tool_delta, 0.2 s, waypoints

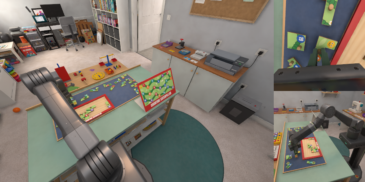R -599 726 620, 0 100 0, 85 0 -53, 11. Base. Head -38 44. Camera 1538, 0 69 72, 100 0 0

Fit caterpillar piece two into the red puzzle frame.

R498505480500500483489 B500500500 E501500
